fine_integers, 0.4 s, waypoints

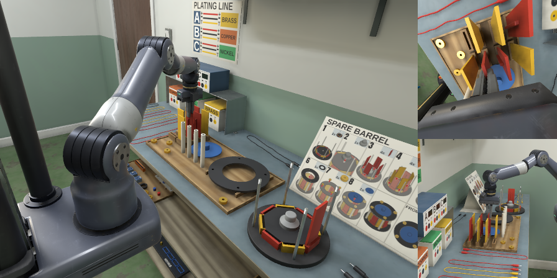R 579 391 160, 0 1 -100, 100 -1 0, 5. Base. Camera -71 -551 605, 57 69 -45, 79 -62 4
57939,39104,15953,-22307,-22048,-88,496,0,0,0

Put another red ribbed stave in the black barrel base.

57912,38060,29910,-22313,-22047,-114,0,5,26,2
